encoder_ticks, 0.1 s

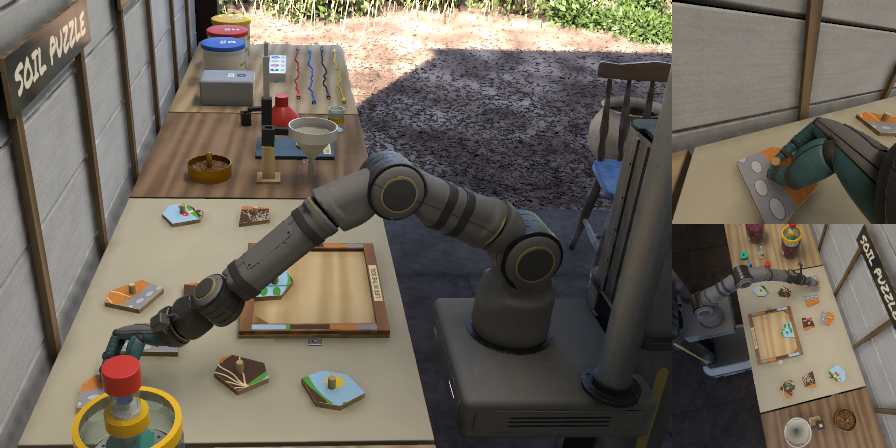R joints -7 54 7 74 78 -14 -17, 719 119 876, 48 49 -73, 71 -70 0, 3, tips 13 27 105, 13 48 106, 6 37 61. Torso joints 522. Base. Camera 432 1043 1630, -6 -89 -46, -100 5 3
1972,2664,2124,2893,2937,1890,1855,3,13,27,105,13,48,106,6,37,61,522,0,0,2048

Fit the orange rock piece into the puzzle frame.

1972,2662,2124,2895,2938,1890,1855,0,14,36,102,15,38,103,6,37,58,522,0,0,2048
